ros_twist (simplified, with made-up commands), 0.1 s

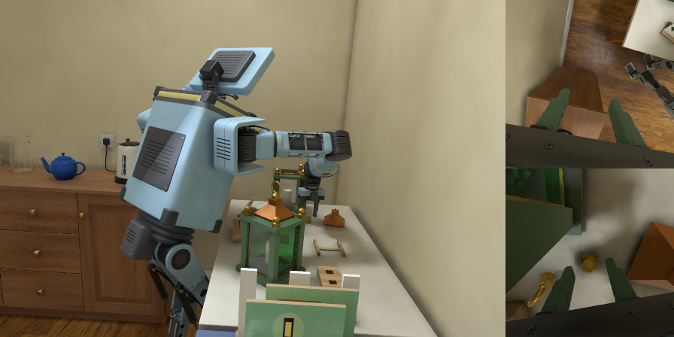R 504 -210 42, 0 0 -100, 86 -52 0, 44. L 469 401 390, 0 0 -100, -70 -72 0, 55. Base. Camera -795 -1133 622, 69 69 -24, 71 -70 5

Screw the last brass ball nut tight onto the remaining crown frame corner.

right_twist: {linear: {x: -0.001, y: -0.008, z: -0.052}, angular: {x: 0.00, y: 0.00, z: 0.00}}
right_gripper: {position: 0.044}
left_twist: {linear: {x: 0.000, y: 0.000, z: 0.000}, angular: {x: 0.00, y: 0.00, z: 0.00}}
left_gripper: {position: 0.055}
cmd_vel: {linear: {x: 0.000, y: 0.000}, angular: {z: 0.00}}
